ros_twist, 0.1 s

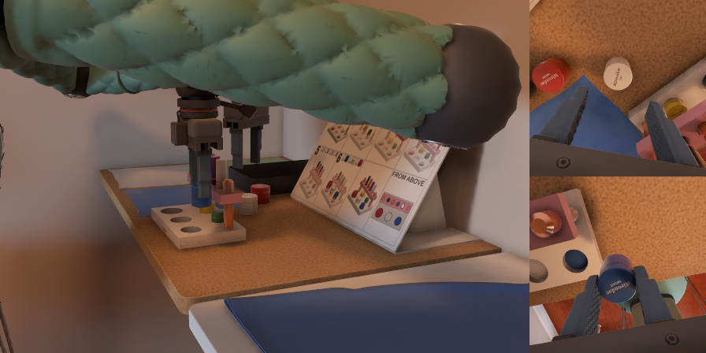R 480 86 118, 0 0 -100, -1 -100 0, 34. L 644 292 117, -1 0 -100, -80 -60 0, 60. Base. Camera 203 -849 354, 38 90 -22, 92 -39 0

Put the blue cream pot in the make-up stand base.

right_twist: {linear: {x: -0.002, y: 0.178, z: -0.055}, angular: {x: 0.00, y: 0.00, z: 0.00}}
right_gripper: {position: 0.030}
left_twist: {linear: {x: -0.003, y: 0.002, z: -0.148}, angular: {x: -0.01, y: 0.00, z: 0.10}}
left_gripper: {position: 0.060}
cmd_vel: {linear: {x: 0.000, y: 0.000}, angular: {z: 0.00}}
